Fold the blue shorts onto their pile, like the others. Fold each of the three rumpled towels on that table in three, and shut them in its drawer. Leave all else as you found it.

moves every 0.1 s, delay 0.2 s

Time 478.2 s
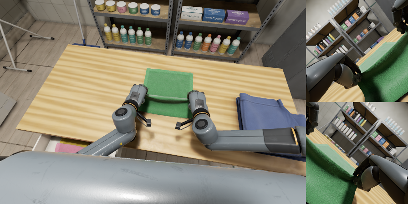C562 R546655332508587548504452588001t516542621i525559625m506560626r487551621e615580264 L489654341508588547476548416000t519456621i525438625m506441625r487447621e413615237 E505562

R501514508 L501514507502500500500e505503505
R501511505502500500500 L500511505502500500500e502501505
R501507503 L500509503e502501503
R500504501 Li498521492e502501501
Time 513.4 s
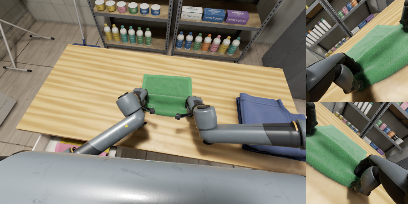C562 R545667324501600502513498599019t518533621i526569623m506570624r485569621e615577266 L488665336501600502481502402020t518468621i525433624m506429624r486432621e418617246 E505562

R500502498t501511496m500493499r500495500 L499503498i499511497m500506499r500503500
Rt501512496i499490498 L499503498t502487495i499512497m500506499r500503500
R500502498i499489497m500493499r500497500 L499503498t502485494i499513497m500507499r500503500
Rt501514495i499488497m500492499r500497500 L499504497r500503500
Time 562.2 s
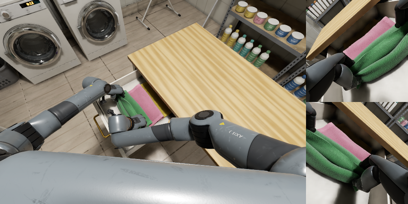C562 R479694313490599493582512556007t517538622i525561624m506561625r487556621e540603280 L449693356490599493418488444007t516462622i525440625m506438625r487445621e407604272 E505562

Rt499496500i500501500m500501499r499507500 L499500500499500501500t501504500i500499499m500499499r499492500
R499499499499500501500t499492501i500502500m500503500r499508500 L499499499t500507501i500496500m500498500r499492500
R499499499499500501500t499491501i500504500m500505500r499508500 L499499499499501502500t500507500i500496499m500497499r499492500
R499499499499500502500t500491501i500505500m500505500r499506500 L499499499t500508500i501494500m500495500r499494500
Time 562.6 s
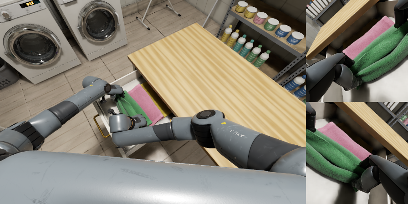C562 R479694313488599492581515556012t517534623i525563624m506562625r486560621e541603281 L448693356488599492419486444012t517466623i525438625m506437625r486440621e407604272 E505562

R499500499499500502500t500492500i500505500m500505500r500505500 L499499499499500501500t500507500
R499500499499500501500i500505500m500504500r500505500 L498499499499500502500t500507500i500495500m500495500r500495500
R499499499499500501500m500503500r500504500 L498499499499500502500t500504500i500496500m500496500r500495500
R498499499499500502500t500497500i500504500m500504500r500505500 L499499499499500501500t500503500i500496500m500495500r499494500
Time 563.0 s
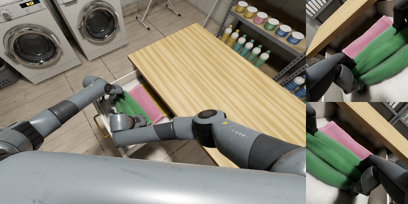C562 R478694313486598490581518556028t517524624i525568624m506568625r486568621e542603281 L447693356486599490419483444027t517475624i525432625m506432625r486433621e406604272 E505562

R498499498498500502500t500497500i500504500m500505500r500505500 L499499498499500501500t500503500i500496500m500496500
R498499498498500502500t500495500i500505500m500505500r500505500 L498499498499500502500t500504500i500495500m500495500r500495500
R497499498499500502500i500504500m500504500r500504500 L497499498498500502500t500504500m500496500r500496500
R497499498t500495500i501505500m500505500r500505500 L497499498498500502500t500506500i501495500m500494500r499494500
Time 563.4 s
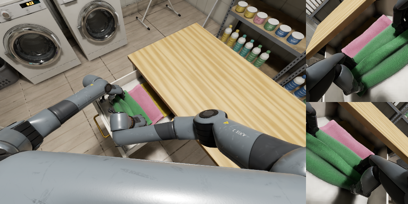C562 R477694312483598488581521556036t517520624i526573624m506573625r485573621e543603281 L447692355484598489419480445036t517479623i526427625m506427625r485427621e406603272 E505562

R497499498499500501500 L497499498t500504500m500496500r500496500
R497499498498500502500t500494500i501506500m500506500r499506500 L497499498499500502500t500506500i501494500m500494500r499494500
R497499498m500504500 L497499498r500496500
Rr500503500 L499499499
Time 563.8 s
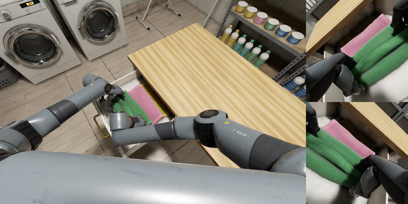C562 R476693311481597487580523555046t517515624i526578625m506579625r485579621e543603281 L445692354481597487420477445047t516485623i526422625m506421625r485421621e406603273 E505562

Li500499500m500499500
hold
hold
hold
